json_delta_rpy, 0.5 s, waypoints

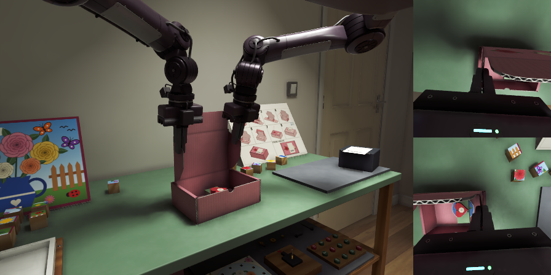R 524 -116 179, 29 2 -96, 9 -100 0, 2. L 511 85 181, 15 1 -99, 3 -100 -1, 2. Base. Camera -93 346 323, 85 -49 -17, -50 -86 -3

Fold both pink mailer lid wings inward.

{"right": {"position": {"x": -37.8, "y": 4.6, "z": -25.0}, "rotation": {"roll": 5.1, "pitch": -19.6, "yaw": -9.4}, "grip": 0.00}, "left": {"position": {"x": -34.2, "y": -9.0, "z": -25.0}, "rotation": {"roll": -2.4, "pitch": -20.2, "yaw": 8.9}, "grip": 0.00}, "base": {"forward": 0.1, "left": 0.0, "turn_left": 0.0}}
